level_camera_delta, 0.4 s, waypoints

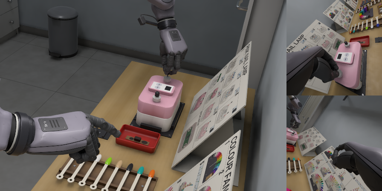R -52 467 526, 44 88 20, 79 -48 37, 0, tips 32 78 95, 26 110 122, 5 41 64, -11 37 59, -27 36 54. L 141 615 1158, 0 100 0, -47 0 88, 4, tips 15 -37 124, 21 -53 125, 5 -59 125, -12 -43 56, -28 -40 51. Base. Camera 759, 5 53 85, 100 -10 0

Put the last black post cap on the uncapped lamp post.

R500500500t500501500i500500500m500500500r500500500l500500500 L500508500501500499496t500491497i500504499m500508496r500500500l500500500 B500500500
